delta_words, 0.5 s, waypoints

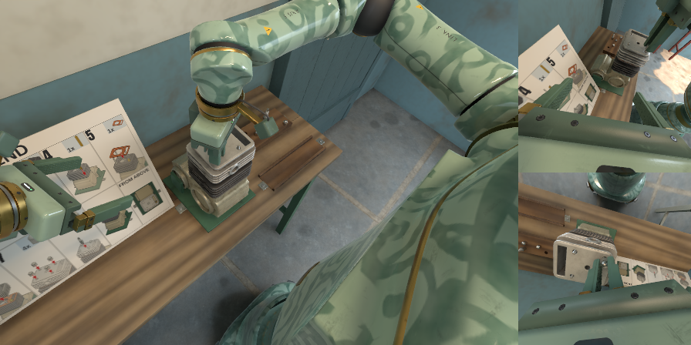R -14 438 322, 0 100 0, -31 0 -95, 12. L -201 434 240, 46 58 67, 83 -1 -56, 110. Base. Camera 1457, 12 83 55, 99 -15 0

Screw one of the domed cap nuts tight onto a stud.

R right 1 down 10 cw 17 close 6 L right 0 open 1 B500500500
